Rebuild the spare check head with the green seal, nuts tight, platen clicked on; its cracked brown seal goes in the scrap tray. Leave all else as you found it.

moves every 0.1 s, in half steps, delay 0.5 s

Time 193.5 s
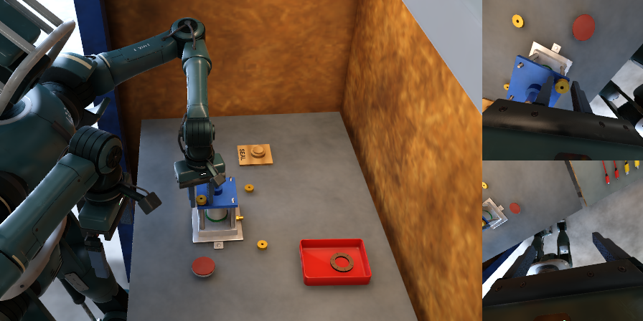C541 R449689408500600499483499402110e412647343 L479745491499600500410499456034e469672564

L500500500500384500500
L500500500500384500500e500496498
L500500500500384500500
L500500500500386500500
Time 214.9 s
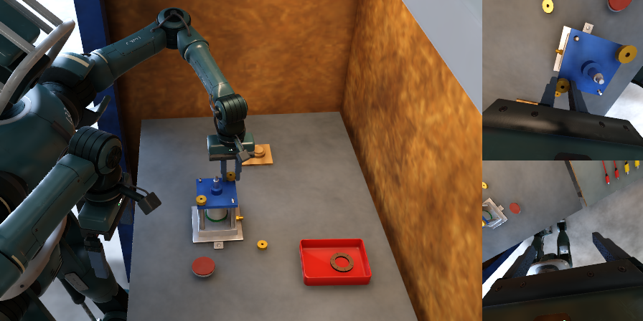C541 R449689408500600499483499402110e413647343 L497744512500600499400500507023e459672576

L500504500500614502500
L502504500500614502500
L502504500500614500500
L502504500498614500500e501500498
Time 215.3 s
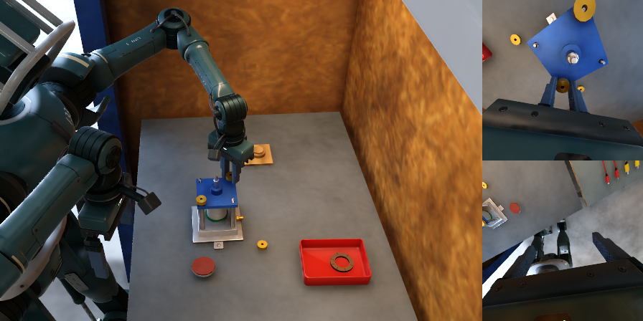C541 R449689408500600499483499402110e412647343 L497744513500600500446500584023e459672576

L502504500499614502500
L501504498500614500500
L501504498498614500500
L501504498498614500500e501498498
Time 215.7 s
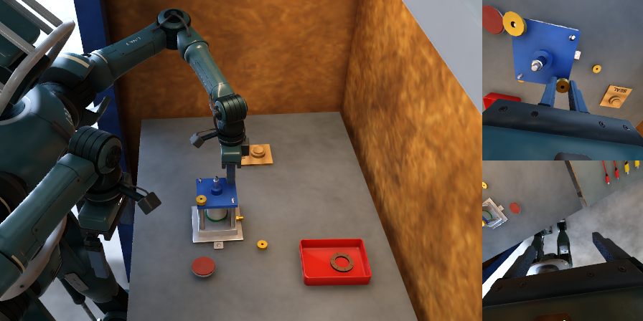C541 R449689408500600499483499402110e412647344 L497744513500600500516500599023e459673576

L500502498500614500500
L500502498498614500500
L500502498499614502500
L500502498500614502500
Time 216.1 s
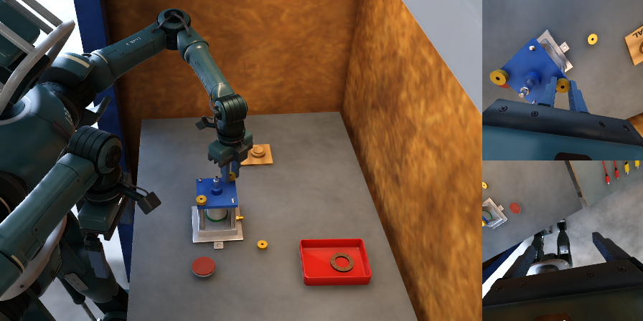C541 R449689408500600499483499402110e413647344 L497744513500600500589500546023e459673576

L500502498499614502500e501496498
L500502498499614502500
L500502498500614502500
L500502498500612502500
